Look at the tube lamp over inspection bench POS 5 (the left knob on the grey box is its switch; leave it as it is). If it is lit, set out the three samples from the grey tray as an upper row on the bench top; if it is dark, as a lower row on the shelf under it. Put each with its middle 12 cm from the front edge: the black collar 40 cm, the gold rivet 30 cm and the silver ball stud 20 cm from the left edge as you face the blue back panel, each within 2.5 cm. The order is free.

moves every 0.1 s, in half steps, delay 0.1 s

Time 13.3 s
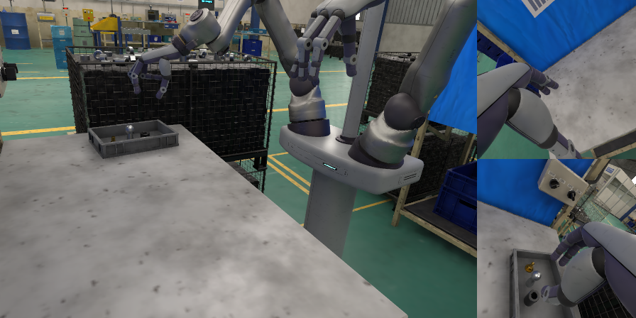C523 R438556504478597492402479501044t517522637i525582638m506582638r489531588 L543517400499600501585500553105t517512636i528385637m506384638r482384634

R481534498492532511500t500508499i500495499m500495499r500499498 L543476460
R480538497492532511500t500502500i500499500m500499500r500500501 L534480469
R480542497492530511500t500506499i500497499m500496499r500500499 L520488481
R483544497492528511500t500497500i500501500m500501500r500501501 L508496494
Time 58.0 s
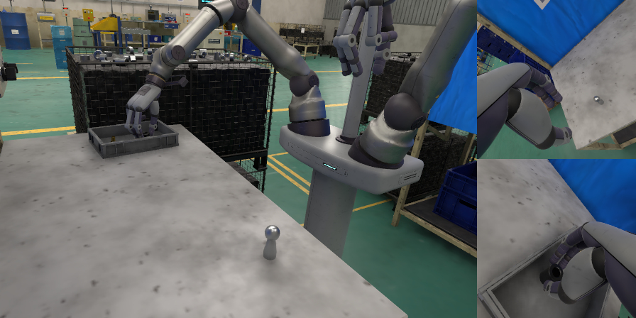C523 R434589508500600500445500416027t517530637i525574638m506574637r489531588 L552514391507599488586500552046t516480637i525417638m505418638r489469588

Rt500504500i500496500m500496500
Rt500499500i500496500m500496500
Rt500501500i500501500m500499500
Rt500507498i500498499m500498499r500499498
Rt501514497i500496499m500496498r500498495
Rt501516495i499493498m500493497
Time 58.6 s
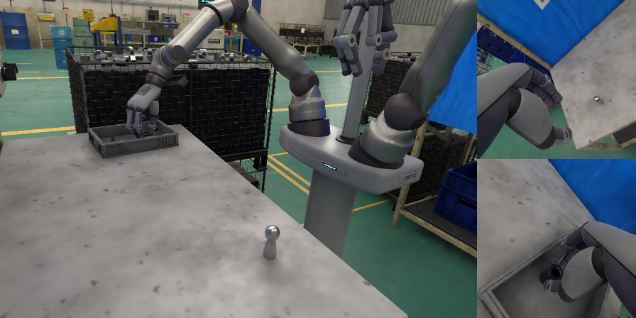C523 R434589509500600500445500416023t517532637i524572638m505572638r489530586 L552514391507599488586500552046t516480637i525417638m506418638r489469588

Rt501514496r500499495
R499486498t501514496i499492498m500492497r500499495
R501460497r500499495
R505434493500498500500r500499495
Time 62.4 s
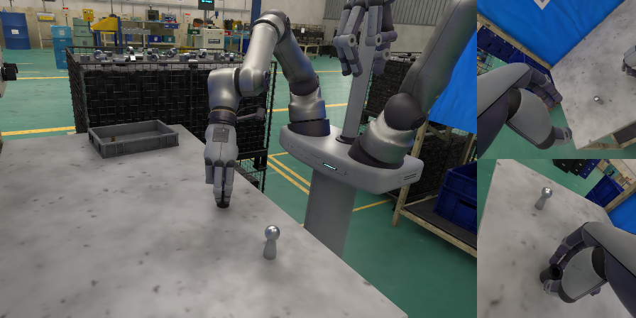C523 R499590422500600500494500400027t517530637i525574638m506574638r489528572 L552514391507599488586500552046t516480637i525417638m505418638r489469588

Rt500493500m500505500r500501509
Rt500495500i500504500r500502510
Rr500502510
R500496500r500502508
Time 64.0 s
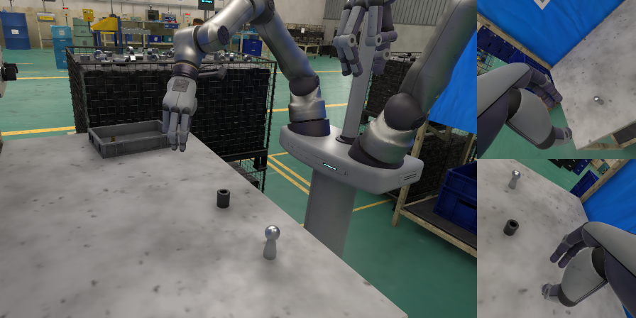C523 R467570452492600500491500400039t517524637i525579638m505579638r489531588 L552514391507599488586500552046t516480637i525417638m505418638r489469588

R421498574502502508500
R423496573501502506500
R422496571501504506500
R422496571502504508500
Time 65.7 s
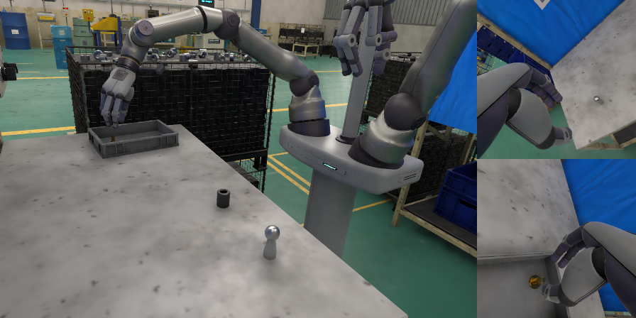C523 R417576498480598503486500401039t517524637i525579638m506579638r489531588 L552514391507599488586500552046t516480637i525417638m506418638r489469588

R484538499
R485552501t500501500i500501500m500499500
R487550502t500505499i500498500m500498499r500500499
R494540501t500501500m500499500r500500501
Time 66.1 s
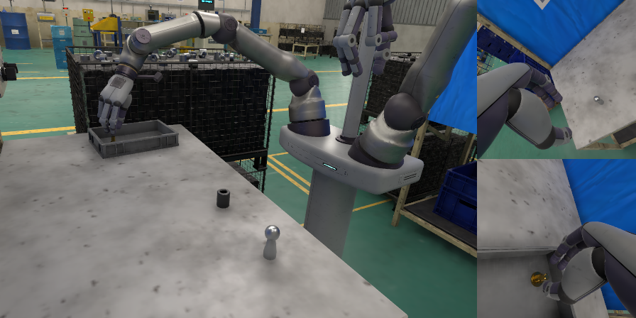C523 R414584498479598503485500401032t517527637i525577638m506576638r489531588 L552514391507599488586500552046t516480637i525417638m505418638r489469588

R499526498t500504499m500497499r500500499
R500512500t501509498i500495499m500495499r500499495
Rt500499500i500499500m500500501r500500501
Ri500501500m500502501r500500502
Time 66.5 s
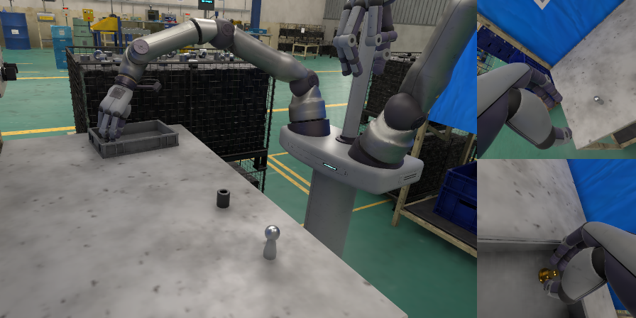C523 R413589498479598503485500401021t517534635i524572637m506571637r489530585 L552514391507599488586500552046t516480637i525417638m505418638r489469588

hold
Rt500500501i500498500m500497500
Rt500503500i500496500m500495500
Rt500504500m500495500
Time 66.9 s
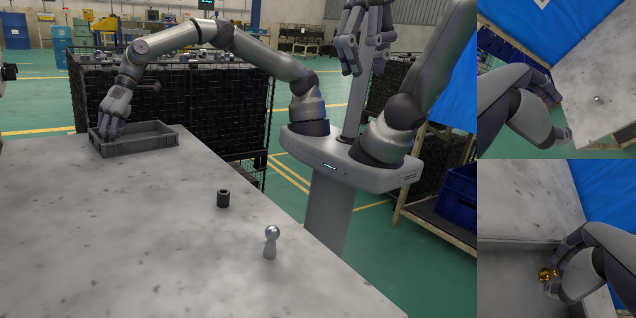C523 R413589498479598503485500401025t517530637i524573638m505572638r489530588 L552514391507599488586500552046t516480637i525417638m505418638r489469588

Rt500504500i500496500m500495500
Rt500504500i500496500m500495500
Rt500503500i500496500m500495500
Rt500504500i500496500m500495500
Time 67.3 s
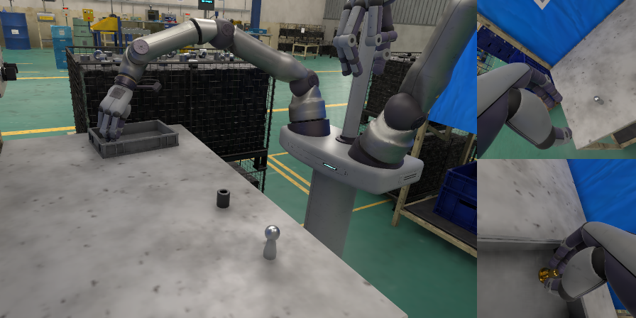C523 R413589498479598503485500401015t517535637i524568638m506565638r489530588 L552514391507599488586500552046t516480637i525417638m506418638r489469588

Rt500504500i500496500m500495500
Rt500504500i500496500m500495500
Rt499504500i500496500m500495500
Rt499499500i500496500m500499500
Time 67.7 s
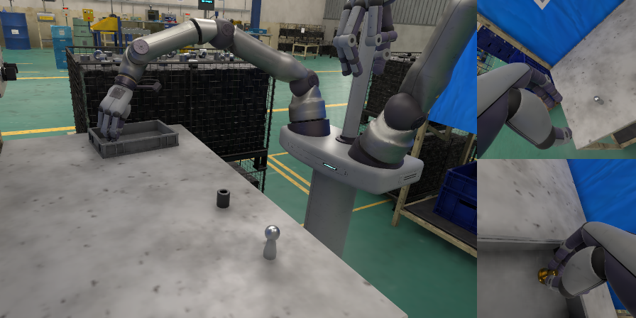C523 R413589498479598503485500401006t517539637i523563638m505560638r489530588 L552514391507599488586500552046t516480637i525417638m505418638r489469588

Rt500503499i500499500m500498499
Rt501510496i500497498m500496497r500499496
Rt502516494i500495497m500493496r500498495
R500496500i500494497r500499495
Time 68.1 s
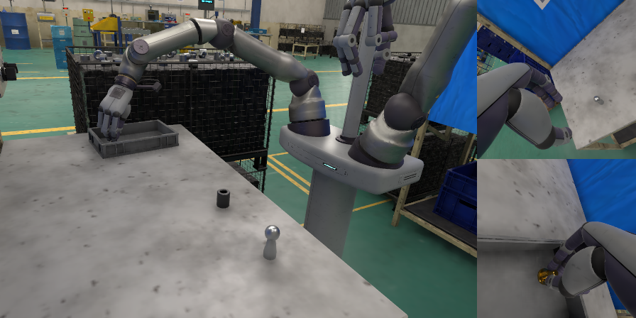C523 R413589498479598503485500401003t517540636i523562638m506558638r489530586 L552514391507599488586500552046t516480637i525417638m505418638r489469588

R502476499t501513496i499492498r500499495
R503448496i499491497r500499495
R511424490r500499495
R520416478500498500500r500499495
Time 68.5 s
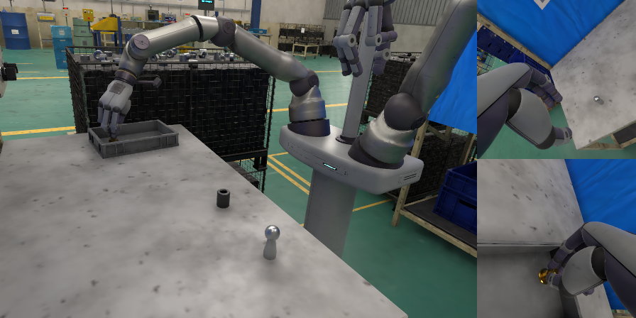C523 R414581497479598503485500401001t518542636i523563638m506557637r489528579 L552514391507599488586500552046t516480637i525417638m506418638r489469588

R540436459500496500500t500512496r500499495
R561468440500496500500r500500495
R571490428500496500500
R573502427500494500500r500501497
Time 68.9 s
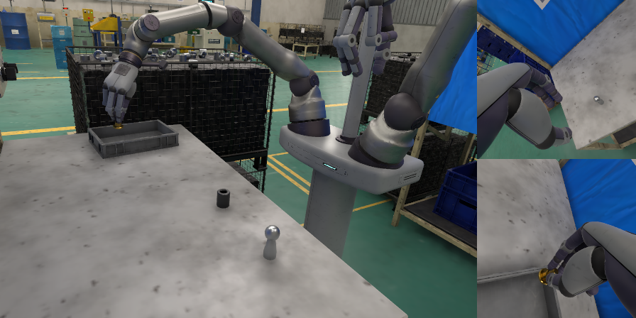C523 R424570487478598502487500401001t517542636i523563638m505557637r489527573 L552514391507599488586500552046t516480637i525417638m505418638r489469588

R576508425502494499500
R575506426500494500500
R573508427499494498500
R575508428499494498500
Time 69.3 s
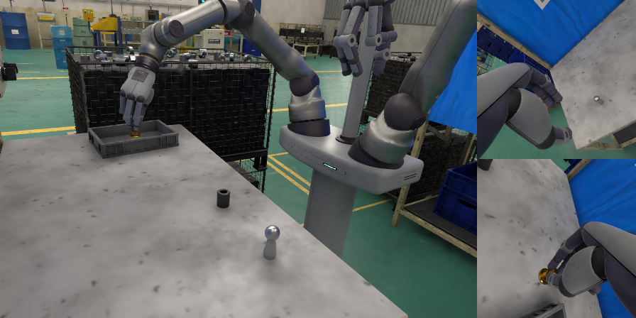C523 R440571471479598502492500400001t517542636i523563638m506557637r489528571 L552514391507599488586500552046t516480637i525417638m505418638r489469588

R575508426500492500500
R573506427500492500500
R575508426500494500500
R575508428500494500500
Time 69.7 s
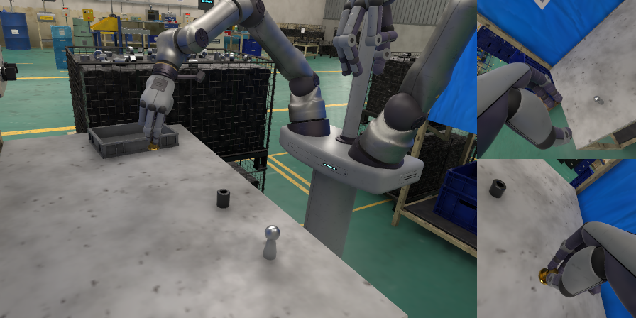C523 R457573455479598501497500400001t517542636i523563638m505557637r489528571 L552514391507599488586500552046t516480637i525417638m506418638r489469588

R575508428500494500500
R575506426497494499500
R575508426497492499500
R575508426500492500500
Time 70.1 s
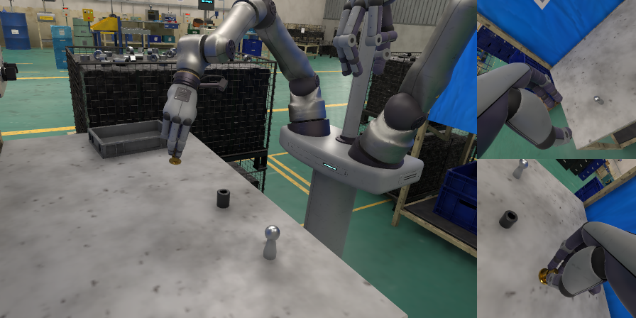C523 R473575438479598499502500400001t517542636i523563638m506557637r489528571 L552514391507599488586500552046t516480637i525417638m505418638r489469588

R573506427500494500500
R575506426500494500500m500496498
R575508426500494500500
R575508426498494501500
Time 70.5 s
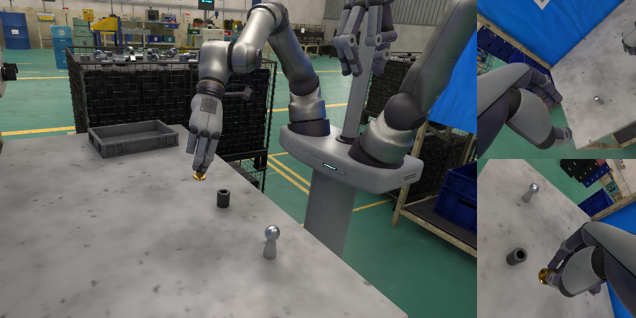C523 R489576422479598499507501400001t517542636i523563638m506557637r489528571 L552514391507599488586500552046t516480637i525417638m505418638r489469588

R573508427
R572512430499496498500
R562530437499496498500
R551546450500496500500
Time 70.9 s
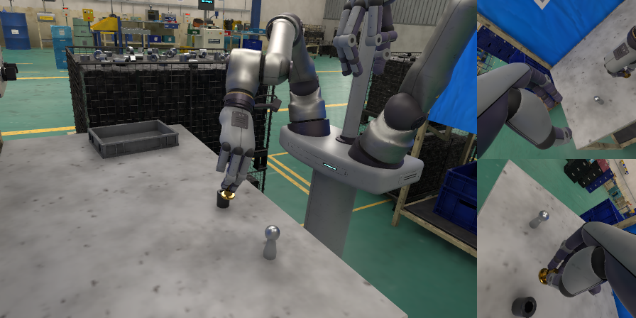C523 R505579406480598498510500400001t517542636i523563638m506557637r489528571 L552514391507599488586500552046t516480637i525417638m506418638r489469588

R531552468
R512544487
R503532496i499490496
R500520500
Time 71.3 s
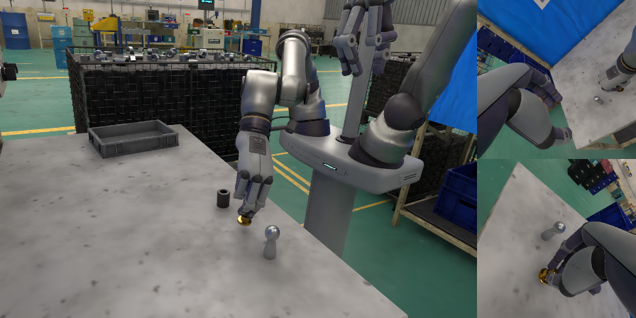C523 R511589401479598498511501401001t517542636i523563638m506557637r489528571 L552514391507599488586500552046t516480637i525417638m505418638r489469588

hold
R500504500
Rm500498499
hold
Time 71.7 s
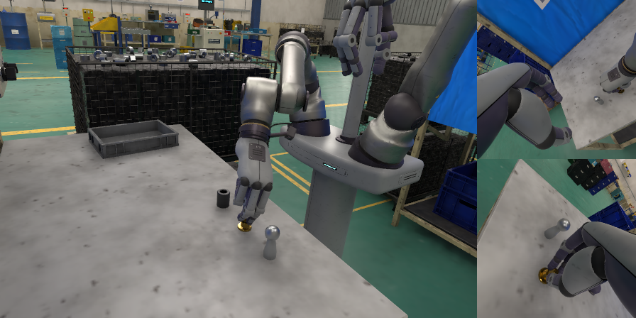C523 R511591401479598498511500401001t517542636i523562637m505556637r489528571 L552514391507599488586500552046t516480637i525417638m505418638r489469588

Rt500509497i499493497
Rt500503499i500498499m500499500
Rt500499500i500501500m500501500
Rt500499500i500501500
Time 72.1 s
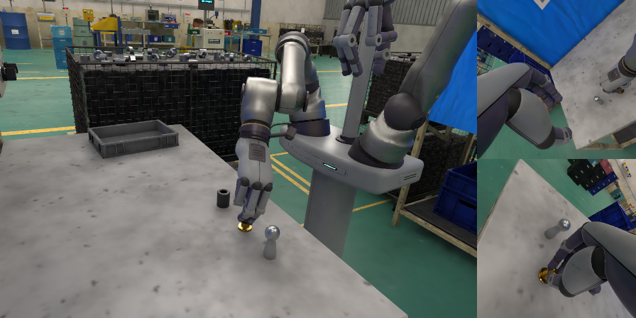C523 R511591401479598498511500401002t517541636i524563637m505557637r489528571 L552514391507599488586500552046t516480637i525417638m505418638r489469588

Rt500498500i500502500m500502500
Rt500498500i500502500m500503500
Rt500494500i501505500m500509500r500500503
Rt500488500i501512500m500515499r500501509
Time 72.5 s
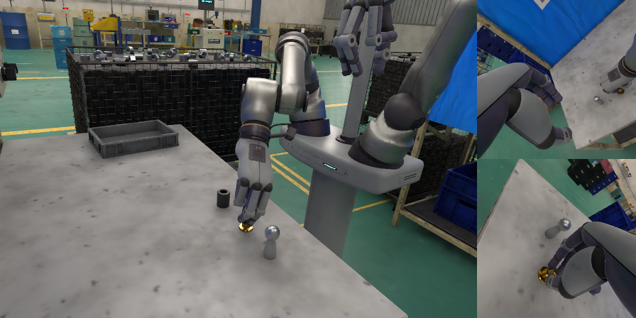C523 R511591401480598498511500401010t517538636i524567638m506561637r489528572 L552514391507599488586500552046t516480637i525417638m505418638r489469588

Rt500485500i501516500m500519500r500501512
Rt500490501i501509500m500513501r500502511
Rr500501508
Rt500498500r500501505
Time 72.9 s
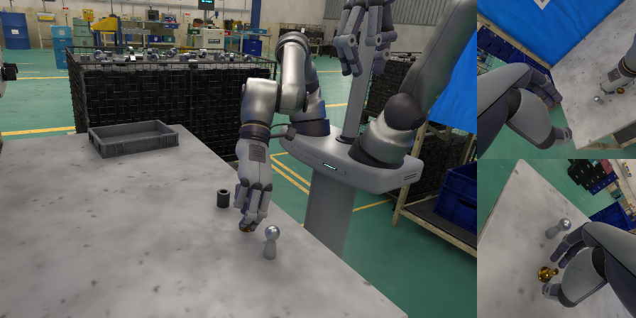C523 R511591401479598498511500401039t517524637i525580638m505579637r489530585 L552514391507599488586500552046t516480637i525417638m506418638r489469588

R500496500
R500478500
R500456500
R500432500
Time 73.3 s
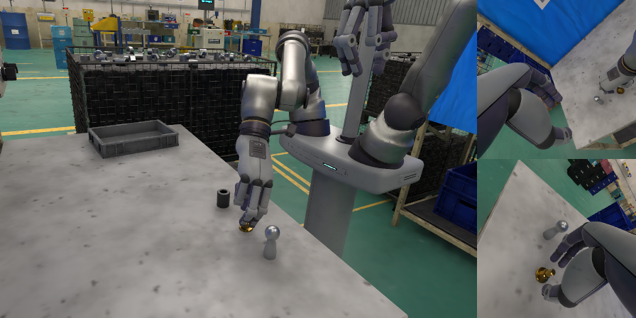C523 R511586401479598498511500401040t517523636i525580638m505580638r489530588 L552514391507599488586500552046t516480637i525417638m506418638r489469588

R504416503
R512408505
R515410508
R518414509
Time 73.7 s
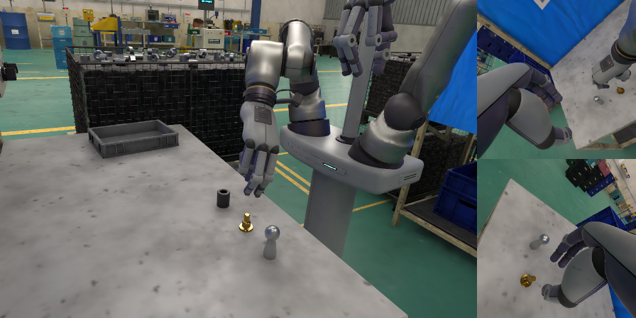C523 R513567402479598498511500401040t517523636i525580638m505580638r489530588 L552514391507599488586500552046t516480637i525417638m506418638r489469588

R519424511
R518442509
R510462506500500500500
R505482502
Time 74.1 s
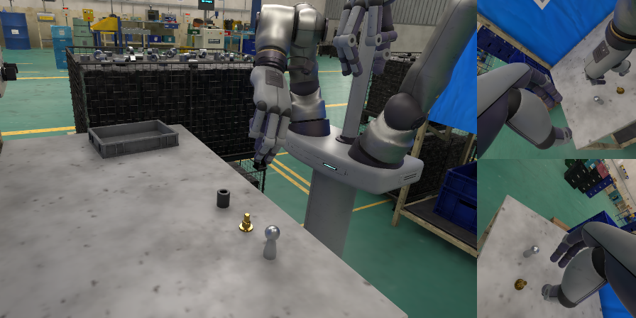C523 R516554403479598498511500401040t517523636i525580638m505580638r489530588 L552514391507599488586500552046t516480637i525417638m506418638r489469588

hold
hold
hold
hold
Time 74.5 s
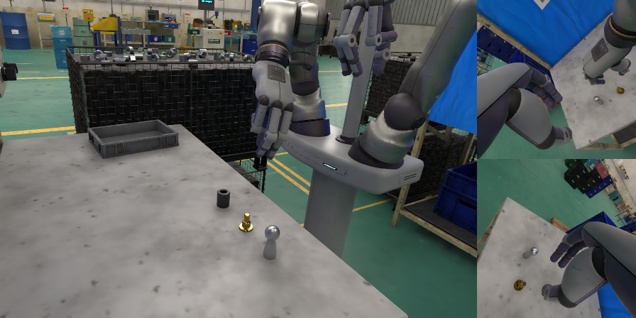C523 R516554403479598498511500401040t517523636i525580638m506580638r489530588 L552514391507599488586500552046t516480637i525417638m506418638r489469588

hold
hold
hold
hold
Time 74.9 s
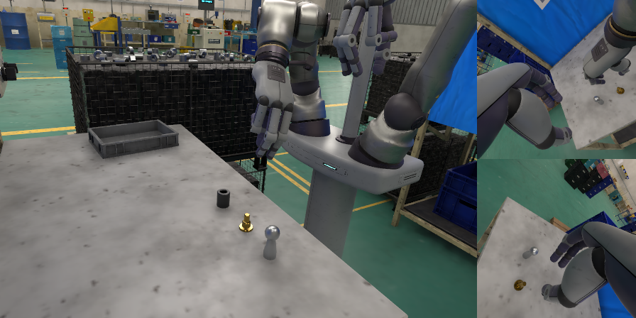C523 R516554403479598498511500401040t517523636i525580638m506580638r489530588 L552514391507599488586500552046t516480637i525417638m505418638r489469588

hold
hold
hold
hold
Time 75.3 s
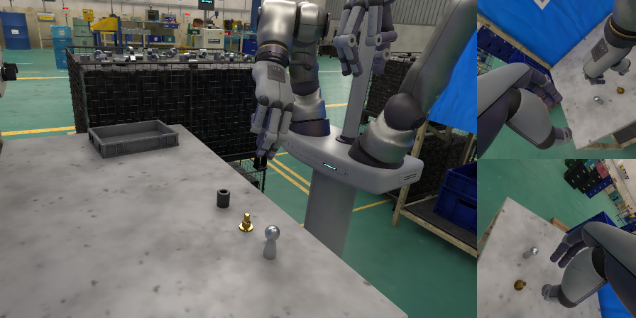C523 R516554403479598498511500401040t517523636i525580638m506580638r489530588 L552514391507599488586500552046t516480637i525417638m506418638r489469588

done
